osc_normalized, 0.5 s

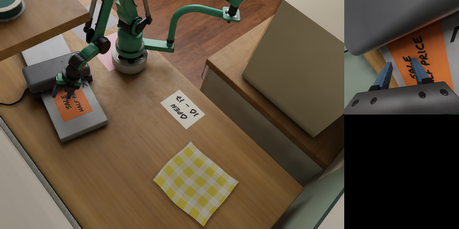R 241 -210 55, 14 -40 -90, -31 85 -43, 39. Camera 814 81 947, -52 10 -85, -4 99 14

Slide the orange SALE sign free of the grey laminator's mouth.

[0.056, 0.036, 0.002, 0.000, 0.000, 0.000, -0.05]
